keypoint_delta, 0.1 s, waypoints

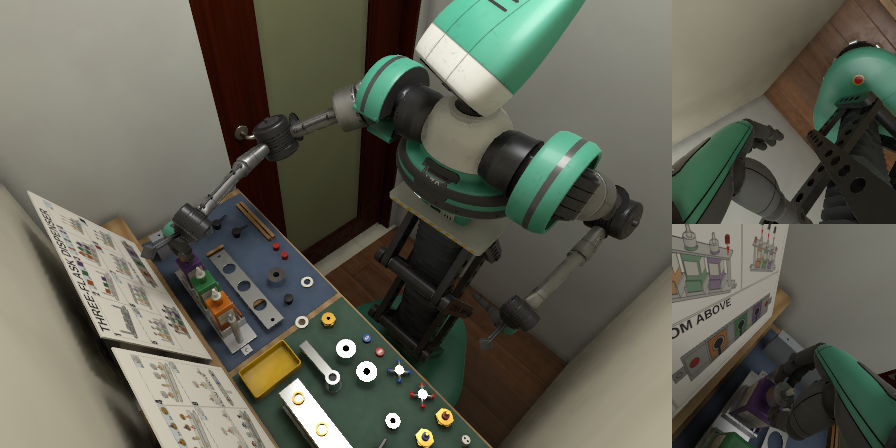R -384 844 634, 0 100 1, -72 -1 69, 28, tips 15 25 124, 25 68 126, 5 69 125, -9 42 57, -22 41 52. L 411 1012 568, -25 56 79, -64 -71 30, 96, tips 15 12 123, 21 -106 124, 4 -106 125, -13 -107 122, -28 -104 102. Base. Camera 1846, 0 76 66, 100 0 0

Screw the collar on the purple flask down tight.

R501500500519500519483501484t500495500i499504500m500504500r499499504l501498502 L501500501499500499498501499 B500500500
